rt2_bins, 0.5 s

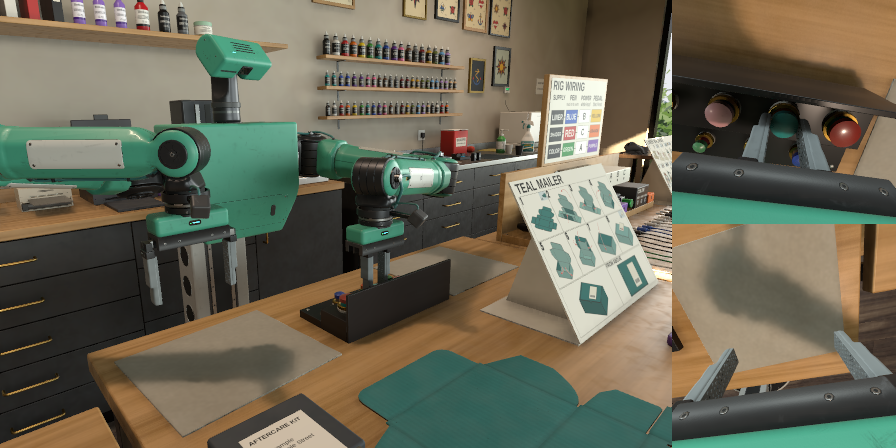R 523 -301 993, 0 0 -100, 1 -100 0, 110. L 589 27 930, 1 -1 -100, 2 -100 1, 29. Base. Camera 1181 -542 1250, -76 61 -24, 63 78 -2

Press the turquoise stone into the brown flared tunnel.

0 129 128 127 128 128 128 1 129 128 132 128 129 128 164 128 128 128
